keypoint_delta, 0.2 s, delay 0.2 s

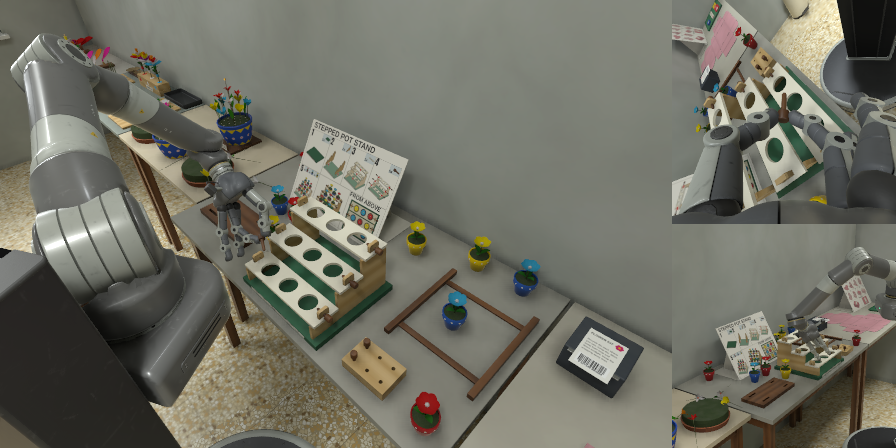R -239 658 787, 50 62 -61, -80 60 -5, 10, tips 0 -19 175, 30 95 176, 0 15 178, -30 101 174. Base. Camera 856, -4 63 78, 100 6 0

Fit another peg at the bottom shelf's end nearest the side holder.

R448550555502496502517474489t500513495i500500500m500479490r500500500 B500500500
